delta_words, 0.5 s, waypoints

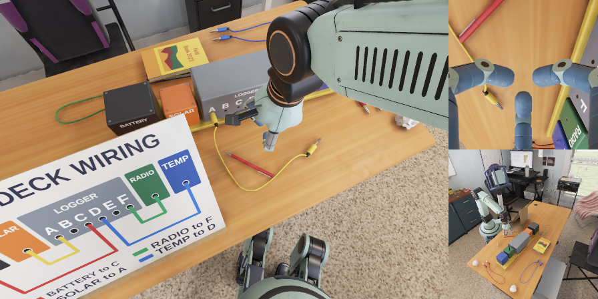R 97 421 236, 0 99 11, 15 -11 98, 21, tips 0 -18 133, 16 9 133, -16 9 132. Base. Head 17 66. Camera 524, 0 92 40, 100 0 0

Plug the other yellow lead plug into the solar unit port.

R right 137 up 15 near 31 tipnear 3 cw 32 tipleft 1 close 1t500501500i500500499m500500500
